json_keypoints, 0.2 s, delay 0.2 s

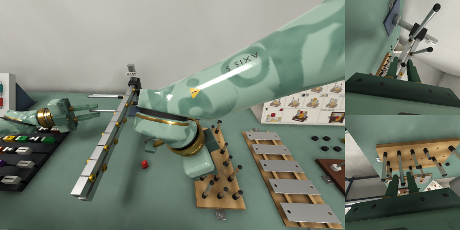R 384 -20 125, 21 -46 -86, 91 42 0, 23. L 472 411 115, 65 -76 -11, 25 7 97, 24. Base. Head 17 43. Camera 213 24 429, 70 22 -68, 29 -96 0
{"right": {"points": [358.2, 35.7, 228.5, 364.2, -28.7, 125.2, 403.0, -10.8, 125.1]}, "left": {"points": [394.9, 501.6, 128.2, 477.8, 412.4, 135.8, 466.9, 409.4, 93.3]}, "base": [0.0, 0.0, 0.000], "head": [0.299, 0.750]}

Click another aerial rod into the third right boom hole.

{"right": {"points": [358.3, 36.8, 229.8, 374.5, -23.0, 126.5, 392.8, -14.5, 126.5]}, "left": {"points": [393.8, 502.1, 129.0, 476.4, 412.3, 138.7, 464.4, 409.1, 92.1]}, "base": [0.0, 0.1, 0.000]}
